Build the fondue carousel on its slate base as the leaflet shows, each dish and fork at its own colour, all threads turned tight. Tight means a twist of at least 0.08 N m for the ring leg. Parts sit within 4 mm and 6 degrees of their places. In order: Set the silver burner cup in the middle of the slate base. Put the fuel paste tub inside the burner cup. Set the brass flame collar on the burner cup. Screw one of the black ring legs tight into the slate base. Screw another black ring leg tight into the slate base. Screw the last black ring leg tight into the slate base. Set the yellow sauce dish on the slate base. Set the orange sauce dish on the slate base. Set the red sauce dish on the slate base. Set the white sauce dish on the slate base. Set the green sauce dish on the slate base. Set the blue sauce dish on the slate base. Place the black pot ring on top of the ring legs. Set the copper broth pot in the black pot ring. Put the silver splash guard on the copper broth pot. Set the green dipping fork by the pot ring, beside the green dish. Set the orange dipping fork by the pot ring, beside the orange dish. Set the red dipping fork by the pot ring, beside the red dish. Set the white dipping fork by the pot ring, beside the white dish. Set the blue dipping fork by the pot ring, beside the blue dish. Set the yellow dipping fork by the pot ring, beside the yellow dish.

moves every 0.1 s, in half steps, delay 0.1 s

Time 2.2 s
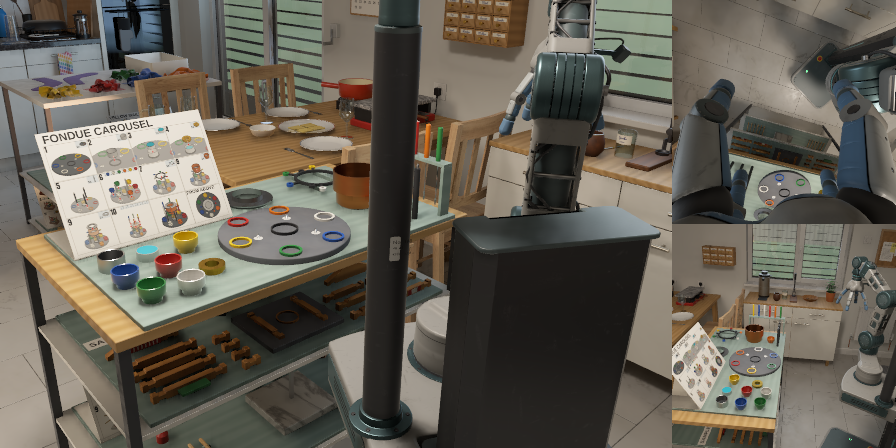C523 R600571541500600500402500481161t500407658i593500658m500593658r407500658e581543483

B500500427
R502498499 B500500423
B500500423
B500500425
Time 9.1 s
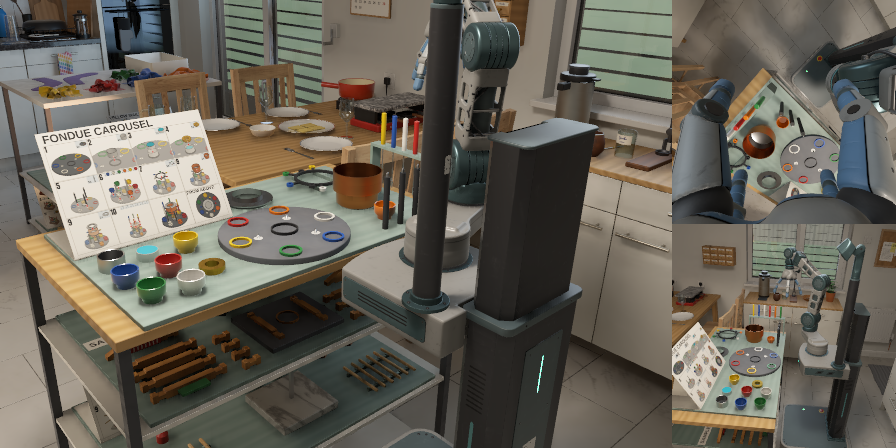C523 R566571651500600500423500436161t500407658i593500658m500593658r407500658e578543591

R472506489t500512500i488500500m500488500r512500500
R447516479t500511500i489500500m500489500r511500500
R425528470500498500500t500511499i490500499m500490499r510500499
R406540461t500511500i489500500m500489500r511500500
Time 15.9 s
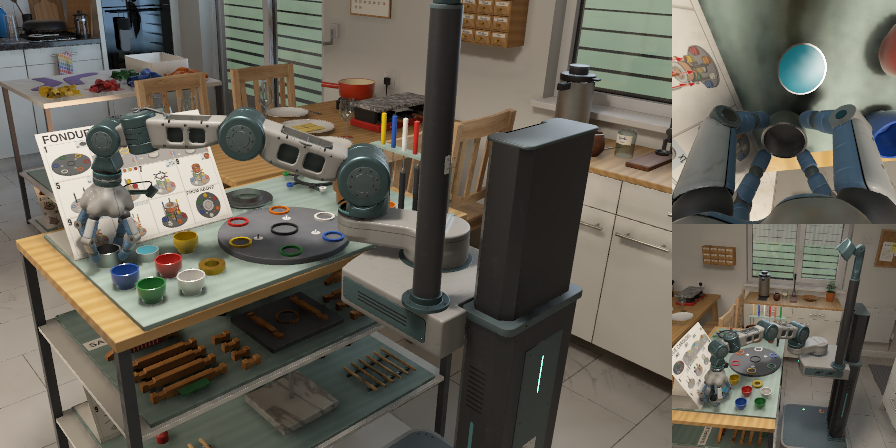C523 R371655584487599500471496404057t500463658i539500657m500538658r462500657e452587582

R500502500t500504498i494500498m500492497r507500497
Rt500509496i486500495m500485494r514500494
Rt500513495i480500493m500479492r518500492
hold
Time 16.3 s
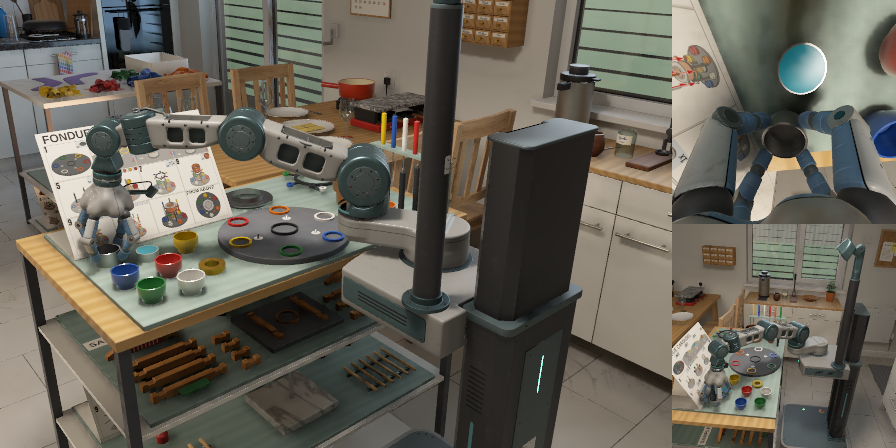C523 R371656584487599500471496404055t500464658i538500657m500537658r464500658e452588582

Ri482500494m500481493
hold
Rr517500494
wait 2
R503488501
R508474503
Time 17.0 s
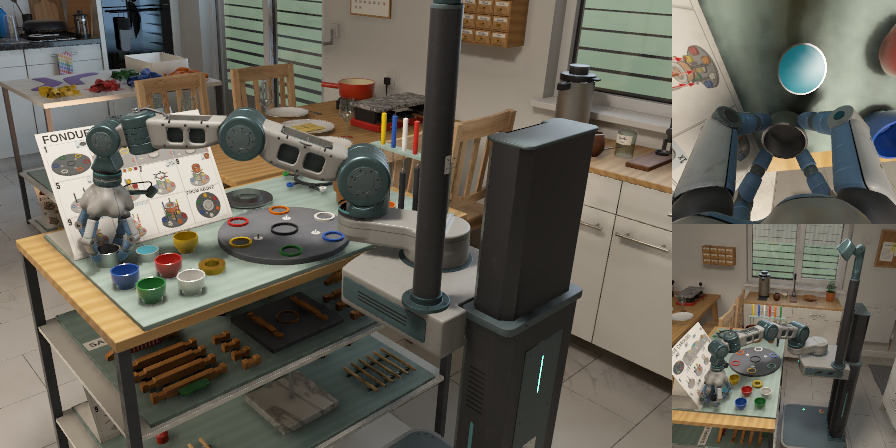C523 R372656584487599500471496404053t500464657i537500657m500537657r465500657e452588582

R533460513e528456522
R561452526e557426539
R593452539500502500500e584404548
R610458544499502498500
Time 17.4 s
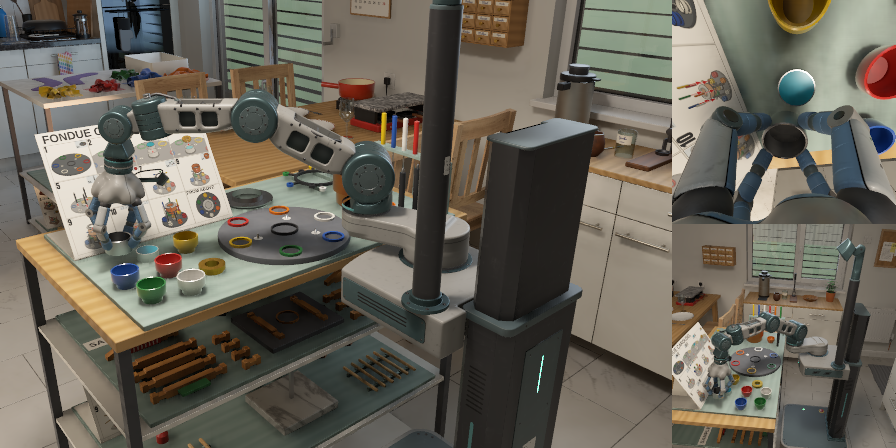C523 R380648588487599501471497404053t500464657i537500657m500537657r465500657e458579586

R619470544499502498500
R621478548499504498500
R623486551
R621492552499504498500
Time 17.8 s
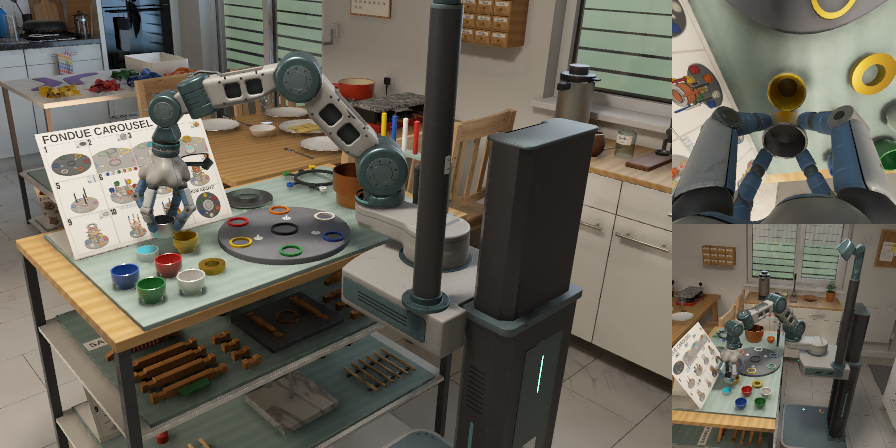C523 R404642597487599501468497405053t500465657i537500657m500537657r465500657e480560596

R621500552
R621508552499502498500
R620512550499502498500
R620512550
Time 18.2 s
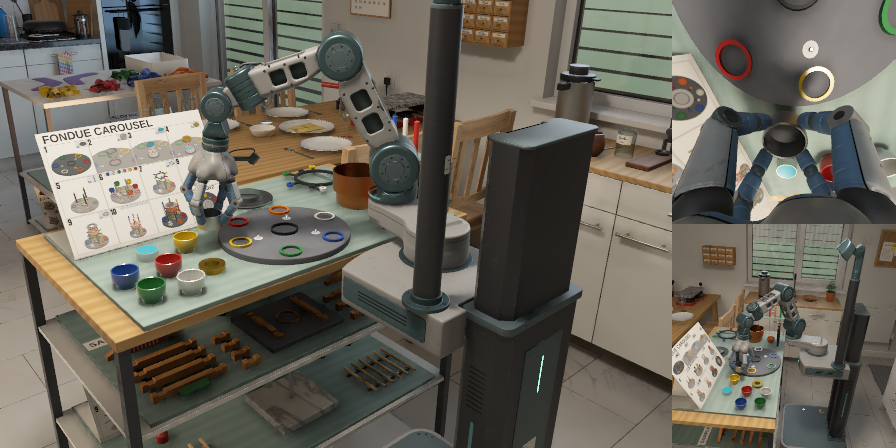C523 R429643608486599501467496406053t500465657i537500657m500537657r465500657e502550603

R622514550501502497500
R619514549
R608514543
R594514539t500511496i482501494m501481493r517501494
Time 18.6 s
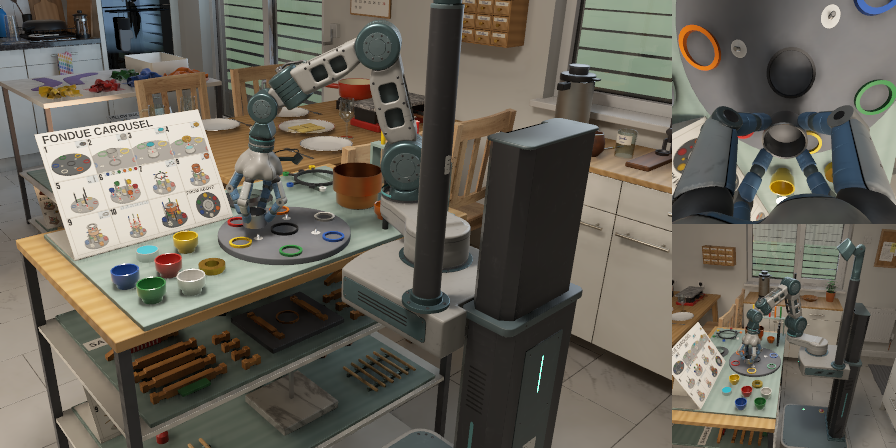C523 R454645618487599502466497406053t500465657i537500657m500537657r465500657e522545608

R569512528i482501494m501481493r517501494
R546510517499500498500i482501494m501481493r517501494
R524508508i482501494m501481493r517501494
R511506504i482501494m501481493r517501494
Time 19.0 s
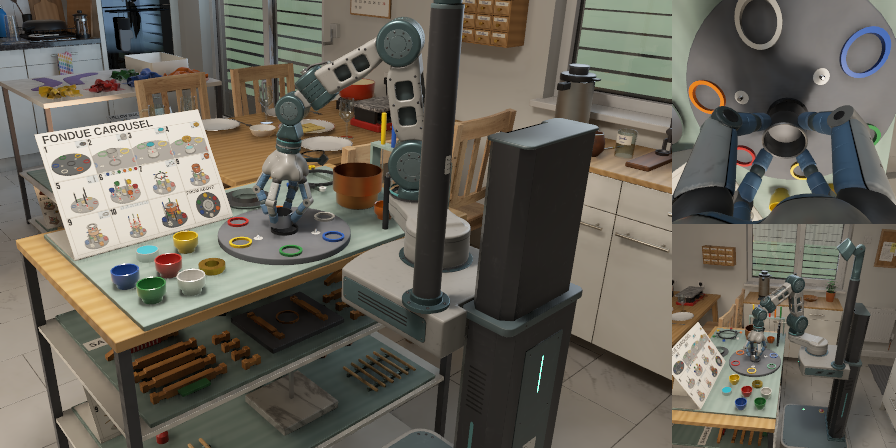C523 R467648623487599501466497406053t500464657i537500657m500537657r465500657e534543609

R504502503i482501494m501481493r517501494
Ri482501493m502481492r517501494
R500500500i482501493m502481492r517501494
Ri482501494m502481493r517501494
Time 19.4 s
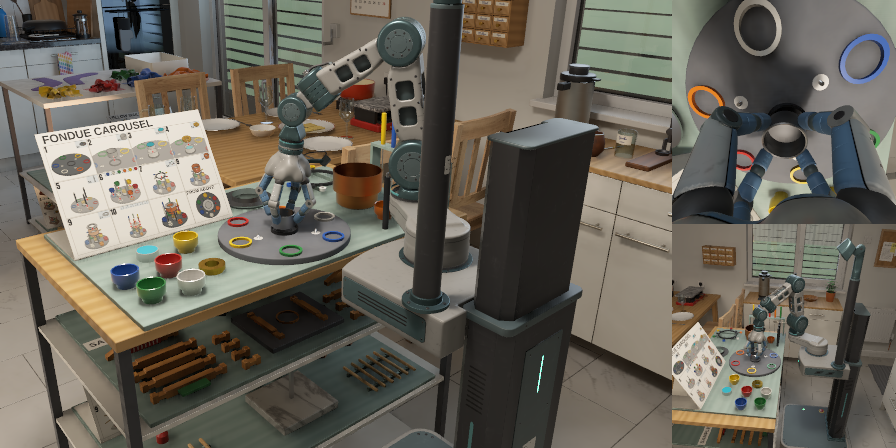C523 R468649624488599501466497406053t500464657i537500657m500537657r465500657e535543609

Ri482501494m502481493r517501494
Ri482501494m502481493r517501494
Ri482501494m502481493r517501494
Ri482501494m502481493r517501494
Ri482501494m502481493r517501494
Ri482501494m502481493r517501494
Ri482501494m502481493r517501494
R502502499i482501494m502481493r517501494
R504506500i482501494m502481493r517501494
R506510499i482501494m502481493r517501494
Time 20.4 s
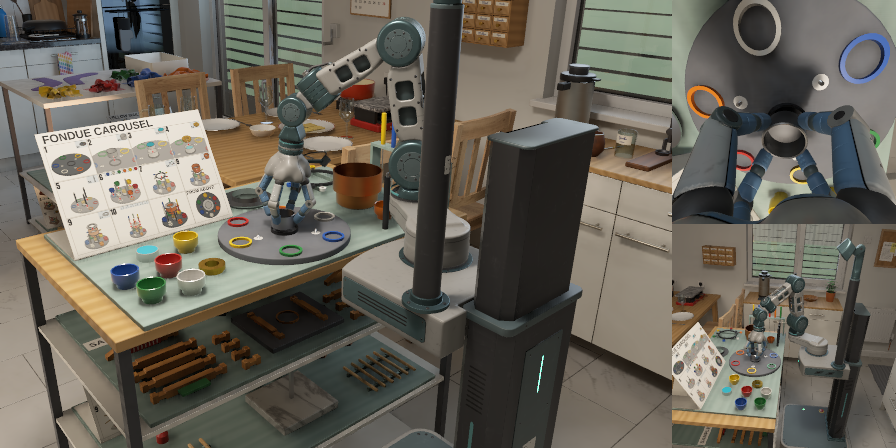C523 R468649624488599501466497406053t500464657i537500657m500537657r465500657e535543609

R504514500i482501493m502481493r517501494
R502512499i482501493m502481493r517501494
R500508500i482501494m502481493r517501494
R500504500i482501494m502481493r517501494
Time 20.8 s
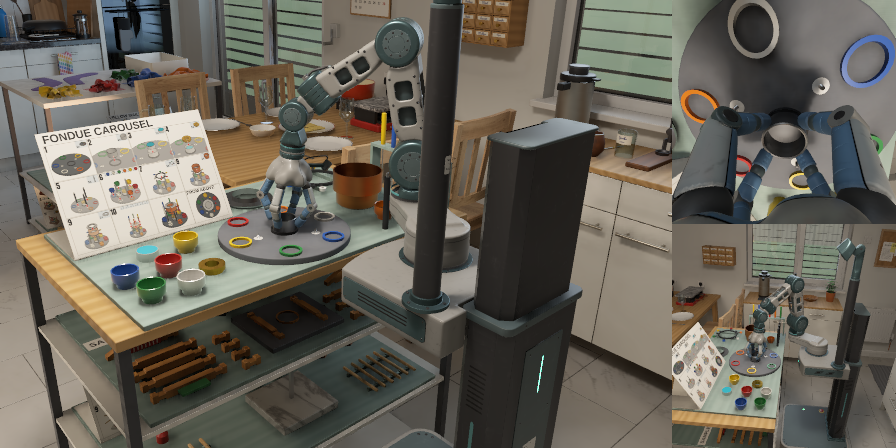C523 R469651624488599501466497406053t500464657i537500657m500537657r464500657e534544610

Ri482501494m502481493r517501494
Ri482501494m502481493r517501494
Ri482501494m502481493r517501494
Ri482501494m502481493r517501494
Ri482501494m502481493r517501494
Ri482501494m502481493r517501494
Rt500508498i486501496m502486496r513501496
R500500500t500503499i495500499m501495499r504500499
Rt500499500i501500500m500501500r499500500
R500500500t500497500i503500500m500503500r497500500
Rt500495500i505500500m500505500r495500500
Rt500492500i508500500m500507500r492500500
Ri505500500
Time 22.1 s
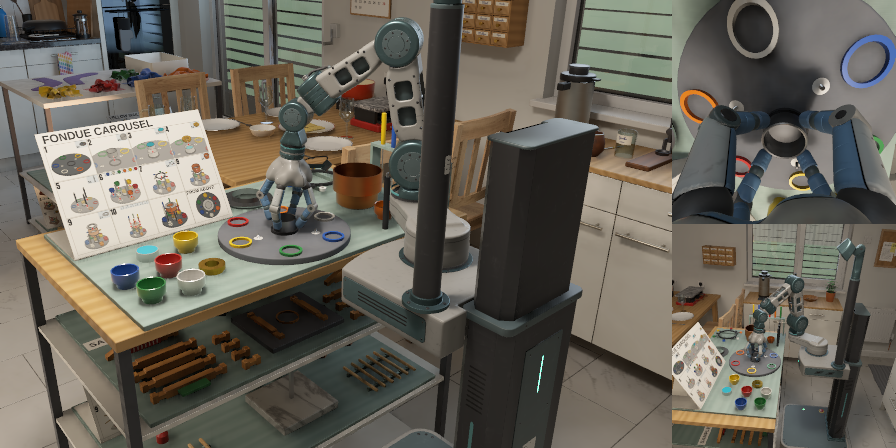C523 R469652624488599501466497406060t500461657i540500657m500540657r461500657e533544610

Rt500496500m500503500r496500500
R500492500t500499500
R500480500
R491470495m500501500r499500500
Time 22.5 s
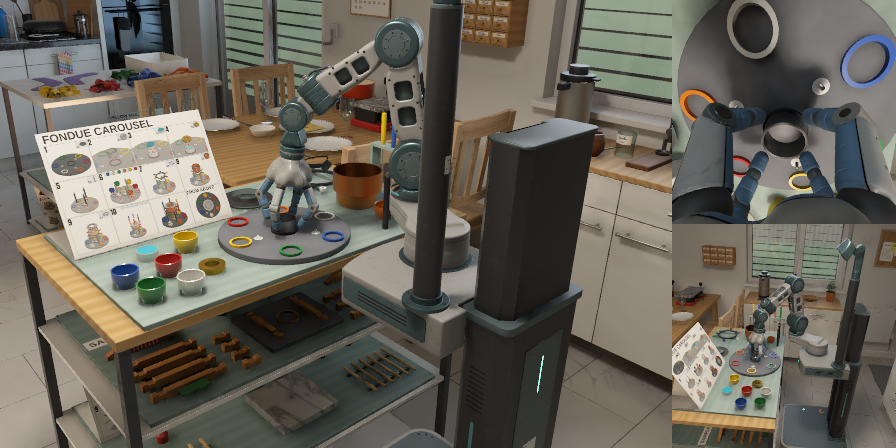C523 R469651624488599501466497406071t500455657i545500657m500545658r455500657e534544610

R475464490499500498500
R447468477499500494500
R416476465499500489500
R393486454498500487500
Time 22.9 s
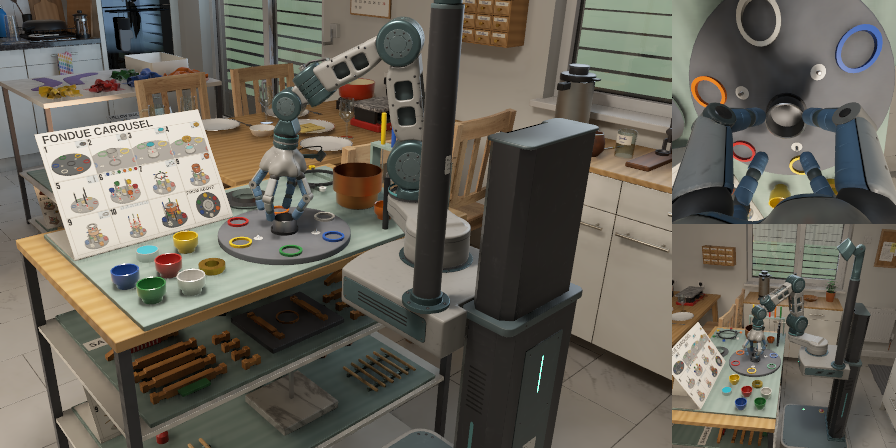C523 R464644621489599501466497406072t500455657i545500657m500546658r455500657e532543609

R381494447500500487500
R381504447499500489500
R379512448500500491500
R380514450
